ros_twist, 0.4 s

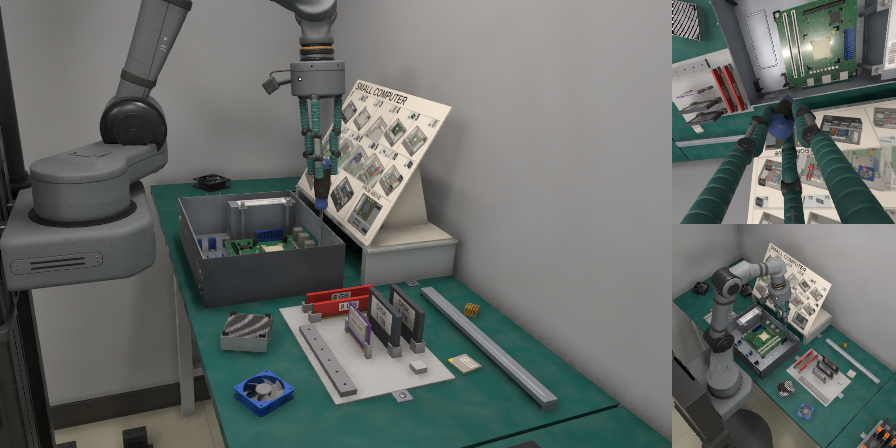R 478 72 214, 4 -12 -99, -49 86 -12, 34. Base. Camera 102 -894 491, 37 86 -35, 93 -37 5

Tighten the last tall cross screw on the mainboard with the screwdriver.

twist: {linear: {x: -0.003, y: -0.003, z: 0.002}, angular: {x: -0.03, y: -0.03, z: 2.10}}
gripper: {position: 0.000}
cmd_vel: {linear: {x: 0.000, y: 0.000}, angular: {z: 0.000}}
